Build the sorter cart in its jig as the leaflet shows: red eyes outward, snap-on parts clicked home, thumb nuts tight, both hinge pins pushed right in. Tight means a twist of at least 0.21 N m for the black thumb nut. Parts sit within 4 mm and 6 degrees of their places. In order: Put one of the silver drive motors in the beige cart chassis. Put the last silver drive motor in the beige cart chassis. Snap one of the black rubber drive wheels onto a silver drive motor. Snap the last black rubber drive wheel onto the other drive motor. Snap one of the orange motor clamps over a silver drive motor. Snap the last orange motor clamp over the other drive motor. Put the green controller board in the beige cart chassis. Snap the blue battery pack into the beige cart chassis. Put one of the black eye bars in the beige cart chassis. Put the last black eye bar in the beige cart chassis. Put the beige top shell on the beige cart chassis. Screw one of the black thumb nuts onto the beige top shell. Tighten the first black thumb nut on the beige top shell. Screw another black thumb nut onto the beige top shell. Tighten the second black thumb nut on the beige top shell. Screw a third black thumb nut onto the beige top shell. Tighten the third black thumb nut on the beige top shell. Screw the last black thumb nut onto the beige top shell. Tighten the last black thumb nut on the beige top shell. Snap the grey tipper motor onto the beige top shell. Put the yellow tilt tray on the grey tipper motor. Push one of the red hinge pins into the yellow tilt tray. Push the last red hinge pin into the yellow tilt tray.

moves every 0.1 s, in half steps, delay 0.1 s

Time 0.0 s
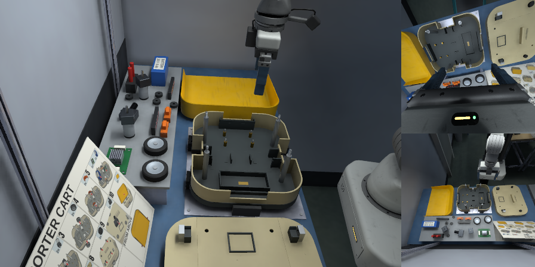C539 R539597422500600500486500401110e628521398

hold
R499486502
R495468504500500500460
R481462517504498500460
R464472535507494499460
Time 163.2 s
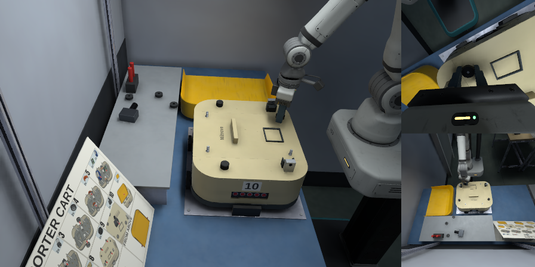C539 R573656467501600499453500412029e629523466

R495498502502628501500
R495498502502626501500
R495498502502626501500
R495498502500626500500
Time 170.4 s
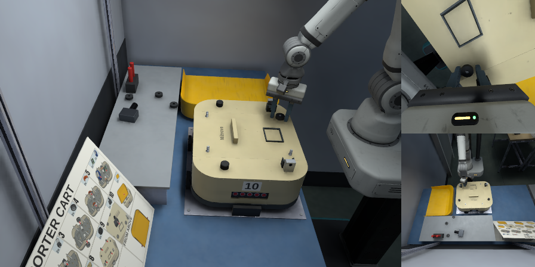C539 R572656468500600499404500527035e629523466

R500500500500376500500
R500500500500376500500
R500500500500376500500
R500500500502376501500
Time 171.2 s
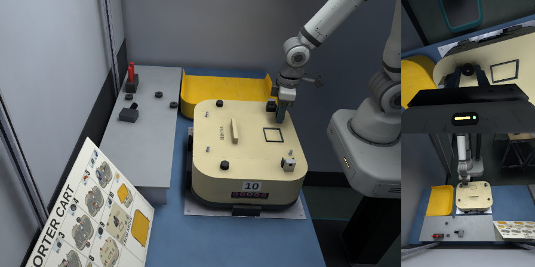C539 R572656467500600499494499400035e629523466

R500498500500374500500
R500498500500374500500
R500500500502376501500
R500500500502376501500
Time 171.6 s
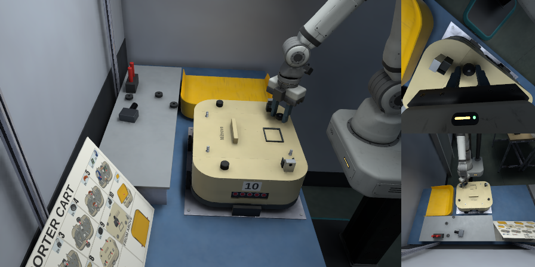C539 R572656467500600499575499434035e629523466

R500500500500376500500
R500500500500376500500
R500500500500376500500
R500500500500376500500
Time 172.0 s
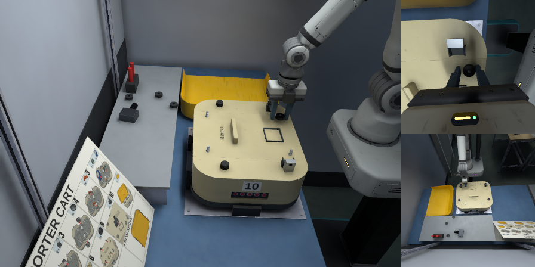C539 R572656467500600500599500517035e629523466

R500500500500392500485
R500500500500476500500
R500498500500566500500
R497498498499614502500
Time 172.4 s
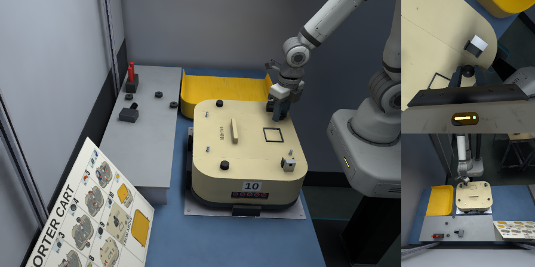C539 R573656468501600500582500557029e628523466

R497498498499626502500
R497498498500628500500
R495498497500628500500
R495498497500628500500
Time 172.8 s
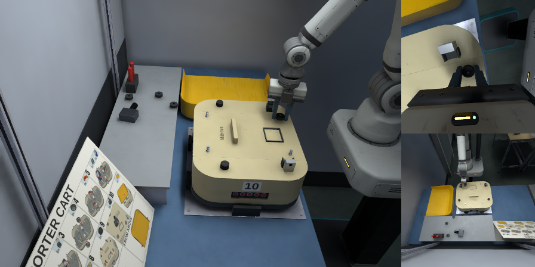C539 R573656468500600499596499473028e629523466

R495498497500628500500
R494498499500626500500
R494498499499626502500
R494498499499628502500
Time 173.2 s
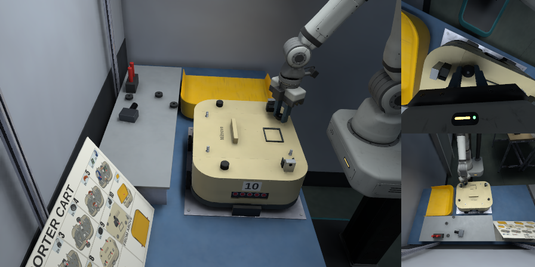C539 R573656468501600500539500408028e629523466

R493498501499628502500
R493498501499626502500
R493498501499626502500
R493498501500628500500
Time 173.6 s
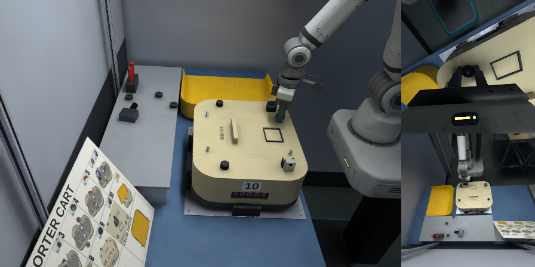C539 R573656467501600499453500412028e629523466

R492498502500628500500
R494498503502628501500
R494498503502626501500
R495498502501626503500
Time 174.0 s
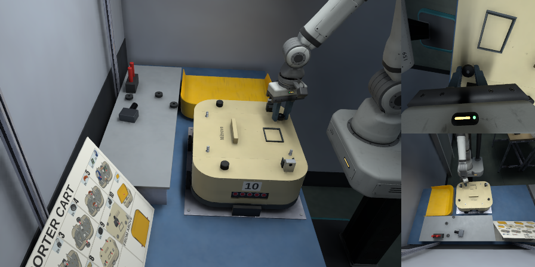C539 R573656467501600499402501482028e628523466

R495498502501628503500
R495498502500628500500
R495498502500628500500
R495498502500626500500
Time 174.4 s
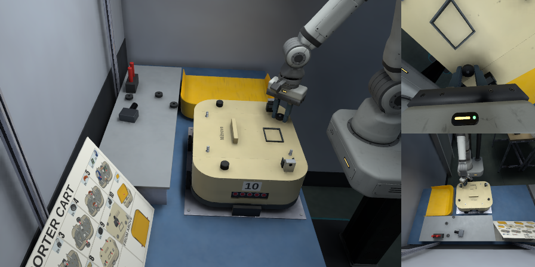C539 R573656467501600499425501566028e629523466

R496498500502618501500
R496498500502578501500
R497496501500532500490
hold
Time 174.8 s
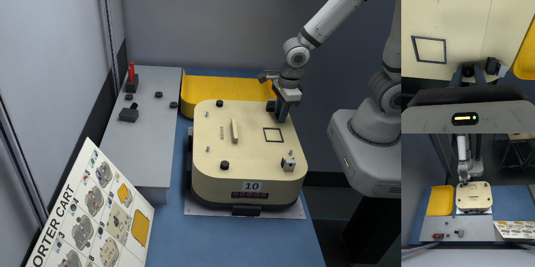C539 R573656467501600500482500598027e628523466

R499496502499502502500
hold
hold
hold
R499496502500450500510
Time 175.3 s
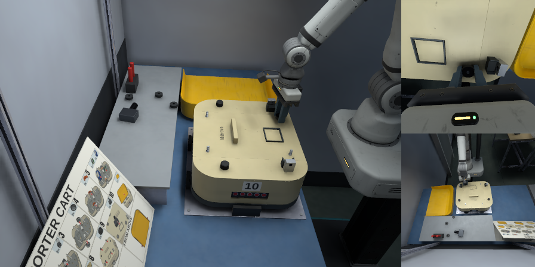C539 R573656467500600500483501598027e629523466

R499496502500402500508
R499498502500378500500
R499498502500376500500
R500500500500376500500
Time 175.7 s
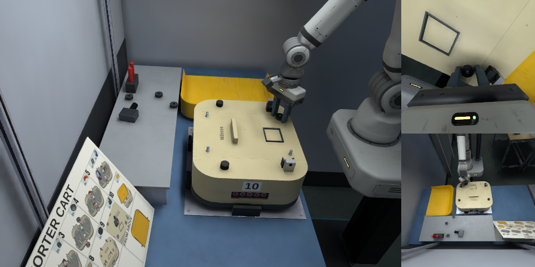C539 R572656468500600500433501574035e629523466

R501500498500376500500
R500500500500376500500
R500500500500374500500
R500500500500374500500
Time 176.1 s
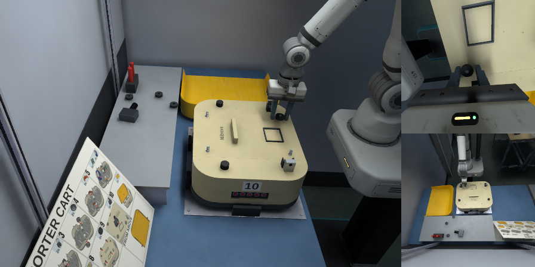C539 R572656467500600500400500494035e629523466

R500500500500392500485
R500498500500476500500
R500498500500566500500
R497498498500614500500
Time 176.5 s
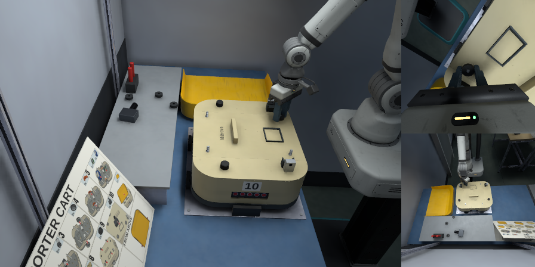C539 R573656468500600500423500437028e629523466

R497498498500626500500
R497498498500628500500
R495498497499628502500
R495498497499628502500
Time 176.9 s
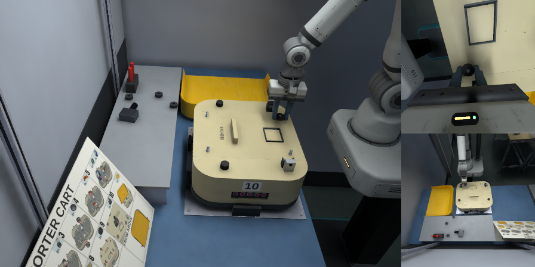C539 R573656468501600500401501515028e629523466

R496498500500628500490
R496498500500626500500
R496498500500618500500
R496498500500580500500
